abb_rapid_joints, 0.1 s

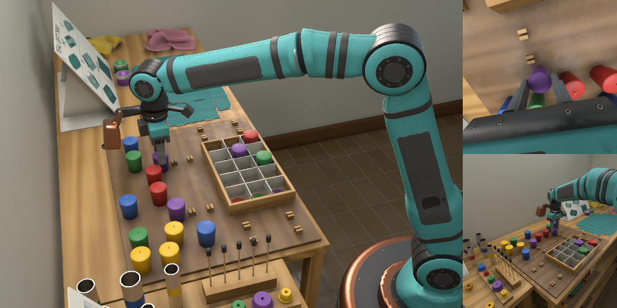R joints 9 17 89 0 74 -31, 814 -118 60, 0 -1 -100, -37 93 -1, 42. Camera 538 885 827, 7 -80 -60, -100 -8 -1
MoveAbsJ [8.9,17.2,88.7,-0.3,73.7,-30.6], vmax, fine, tool0;
g_MoveTo 41.7;

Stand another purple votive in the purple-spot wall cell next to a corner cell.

MoveAbsJ [8.9,17.0,88.0,-0.3,74.6,-30.7], vmax, fine, tool0;
g_MoveTo 39.5;
